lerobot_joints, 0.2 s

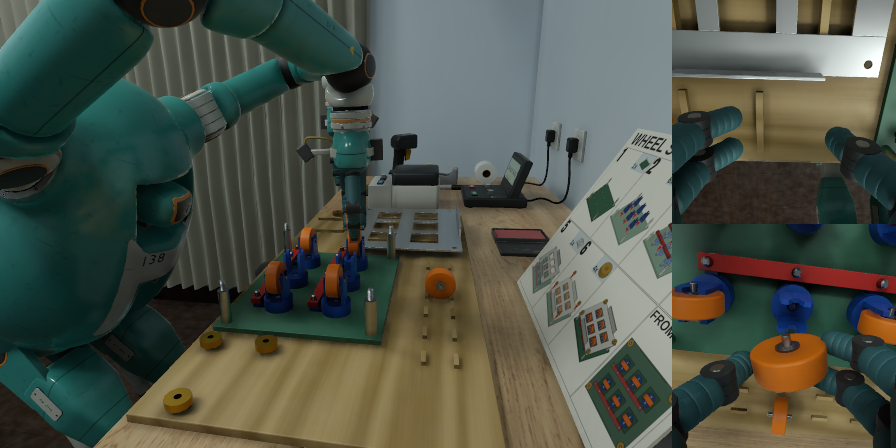R joints 147 47 -104 98 117 -73 -28, 493 -25 883, 1 0 -100, -17 99 0, 36, tips 0 -27 145, 12 31 147, -12 22 146. L joints 139 96 -94 126 -70 87 -34, 413 271 907, 1 -1 -100, -2 -100 1, 53, tips 0 36 146, 12 -35 147, -12 -35 147. Torso joints 334. Base. Camera 614 -671 1083, -22 93 -29, 98 22 -4
{"right_j1.pos": 146.7, "right_j2.pos": 47.3, "right_j3.pos": -104.4, "right_j4.pos": 97.7, "right_j5.pos": 117.4, "right_j6.pos": -72.5, "right_j7.pos": -27.9, "right_grip.pos": 29, "right_thumb_x.pos": 0.0, "right_thumb_y.pos": -26.8, "right_thumb_z.pos": 144.7, "right_index_x.pos": 11.5, "right_index_y.pos": 31.3, "right_index_z.pos": 146.8, "right_middle_x.pos": -11.5, "right_middle_y.pos": 22.0, "right_middle_z.pos": 145.8, "left_j1.pos": 139.0, "left_j2.pos": 96.1, "left_j3.pos": -94.0, "left_j4.pos": 126.4, "left_j5.pos": -70.1, "left_j6.pos": 86.7, "left_j7.pos": -33.6, "left_grip.pos": 42, "left_thumb_x.pos": 0.0, "left_thumb_y.pos": 35.8, "left_thumb_z.pos": 145.7, "left_index_x.pos": 11.5, "left_index_y.pos": -34.7, "left_index_z.pos": 146.7, "left_middle_x.pos": -11.5, "left_middle_y.pos": -34.9, "left_middle_z.pos": 147.1, "t1.pos": 334.1, "forward.pos": 0.0, "left.pos": 0.0, "turn_left.pos": 0.0}

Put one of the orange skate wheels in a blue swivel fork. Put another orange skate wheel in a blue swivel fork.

{"right_j1.pos": 147.7, "right_j2.pos": 46.6, "right_j3.pos": -106.0, "right_j4.pos": 100.3, "right_j5.pos": 118.0, "right_j6.pos": -70.2, "right_j7.pos": -16.3, "right_grip.pos": 17, "right_thumb_x.pos": 0.0, "right_thumb_y.pos": -22.2, "right_thumb_z.pos": 143.6, "right_index_x.pos": 11.5, "right_index_y.pos": 22.4, "right_index_z.pos": 144.8, "right_middle_x.pos": -11.5, "right_middle_y.pos": 24.7, "right_middle_z.pos": 145.8, "left_j1.pos": 139.1, "left_j2.pos": 96.1, "left_j3.pos": -94.0, "left_j4.pos": 126.5, "left_j5.pos": -70.0, "left_j6.pos": 86.8, "left_j7.pos": -33.6, "left_grip.pos": 43, "left_thumb_x.pos": 0.0, "left_thumb_y.pos": 35.2, "left_thumb_z.pos": 145.8, "left_index_x.pos": 11.5, "left_index_y.pos": -34.7, "left_index_z.pos": 146.7, "left_middle_x.pos": -11.5, "left_middle_y.pos": -34.9, "left_middle_z.pos": 147.1, "t1.pos": 333.8, "forward.pos": 0.0, "left.pos": 0.0, "turn_left.pos": 0.0}
